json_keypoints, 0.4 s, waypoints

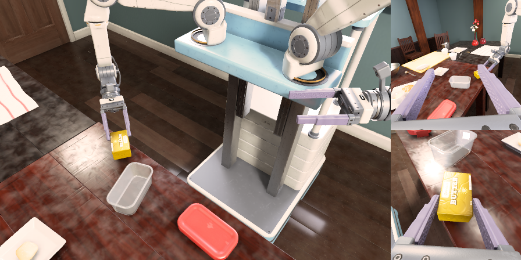R 669 -270 57, 45 68 -58, 83 -56 -1, 60. L 523 262 369, 59 -80 -7, -80 -59 -3, 80. Camera 1041 406 766, -55 -47 -69, -64 77 -1
{"right": {"points": [614.6, -351.0, 127.1, 635.6, -247.4, 57.6, 702.1, -292.3, 57.1]}, "left": {"points": [451.3, 358.2, 377.8, 482.3, 232.3, 367.8, 562.8, 291.6, 371.1]}}

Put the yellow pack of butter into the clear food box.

{"right": {"points": [638.9, -263.9, 226.1, 665.9, -179.3, 136.7, 719.5, -234.1, 134.0]}, "left": {"points": [451.2, 358.3, 377.9, 482.2, 232.4, 367.9, 562.7, 291.7, 371.2]}}
